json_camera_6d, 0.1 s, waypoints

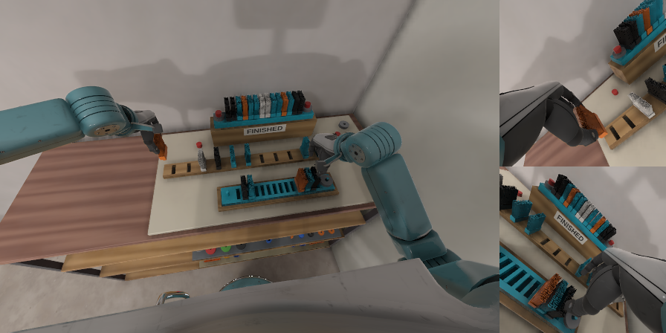R 198 -12 576, 0 57 82, -14 -81 57, 40, tips 15 9 124, 16 84 125, 6 43 72. L -269 -71 559, 0 57 82, 15 81 -56, 29, tips 15 -17 124, 15 -76 125, 6 -45 63. Base. Camera 1369, 0 -57 -82
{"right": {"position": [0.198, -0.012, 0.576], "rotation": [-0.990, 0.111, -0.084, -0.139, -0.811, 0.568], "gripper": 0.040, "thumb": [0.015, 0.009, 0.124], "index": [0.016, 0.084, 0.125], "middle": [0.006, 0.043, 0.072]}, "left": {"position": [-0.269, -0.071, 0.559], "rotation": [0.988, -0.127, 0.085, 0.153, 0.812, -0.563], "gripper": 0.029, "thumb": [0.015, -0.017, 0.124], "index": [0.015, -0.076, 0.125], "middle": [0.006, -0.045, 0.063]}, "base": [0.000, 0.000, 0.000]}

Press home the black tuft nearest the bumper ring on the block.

{"right": {"position": [0.195, -0.022, 0.586], "rotation": [-0.989, 0.121, -0.085, -0.148, -0.814, 0.562], "gripper": 0.040, "thumb": [0.015, 0.008, 0.124], "index": [0.016, 0.084, 0.125], "middle": [0.006, 0.044, 0.073]}, "left": {"position": [-0.269, -0.071, 0.559], "rotation": [0.988, -0.125, 0.087, 0.152, 0.812, -0.563], "gripper": 0.014, "thumb": [0.016, -0.033, 0.121], "index": [0.017, -0.060, 0.122], "middle": [0.006, -0.045, 0.063]}, "base": [0.000, 0.000, 0.000]}
